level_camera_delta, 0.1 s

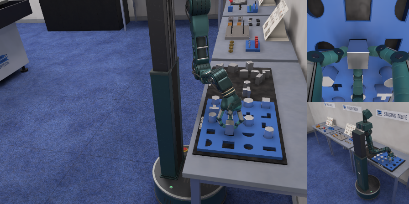R 288 809 1089, 0 100 0, -70 0 72, 37, tips 0 -28 152, 25 14 152, -21 12 151. Base. Camera 1708, -5 51 86, 100 10 0

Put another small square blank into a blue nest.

R499505501500500500486t500516493i482485490m514492494 B500500500
